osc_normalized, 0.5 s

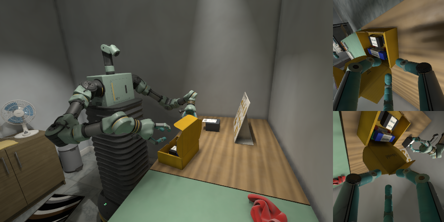R 579 -197 243, 39 80 -46, -6 52 85, 40, tips 0 -28 147, 24 14 146, -24 14 146. L 551 174 147, 13 -67 -73, -31 67 -67, 39, tips 0 27 146, 24 -14 147, -24 -14 146. Base. Camera 965 -792 561, -50 82 -28, 86 50 -7

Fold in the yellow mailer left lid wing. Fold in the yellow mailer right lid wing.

[0.258, -0.009, -0.133, -0.347, -0.141, 0.421, 0.44, 0.000, 0.000, 0.000, 0.000, 0.000, 0.000, 0.000, 0.000, 0.000, 0.255, 0.012, 0.208, 0.023, -0.357, -0.400, 0.44, 0.000, 0.000, 0.000, 0.000, 0.000, 0.000, 0.000, 0.000, 0.000, 0.000, 0.000, 0.000]
